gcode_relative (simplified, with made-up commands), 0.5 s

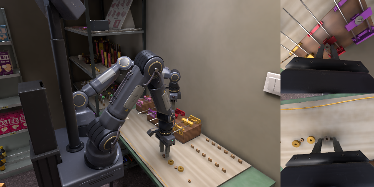R 383 -204 842, 0 0 -100, 1 100 0, 37. L 602 9 951, 0 0 -100, 64 77 0, 21. Base. Camera -138 -882 1522, 45 81 -37, 87 -50 -2

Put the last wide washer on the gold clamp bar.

T1 G91 G1 X-0.4 Y-0.1 Z-8.3
T2 G91 G1 X-0.1 Y0.2 Z-18.4 A0.0 B0.0 C0.0 S0.0
